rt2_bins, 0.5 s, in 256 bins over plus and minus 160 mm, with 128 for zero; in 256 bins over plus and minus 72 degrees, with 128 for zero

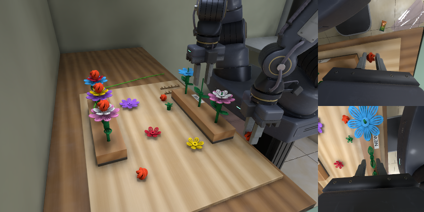R 312 -9 153, -1 0 -100, -100 8 1, 30. L 269 204 66, 0 0 -100, 26 96 0, 26. Base. Camera 681 511 432, -32 -79 -53, -93 37 2

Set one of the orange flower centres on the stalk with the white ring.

0 161 101 149 128 127 43 153 150 106 207 128 127 139 196 128 128 128
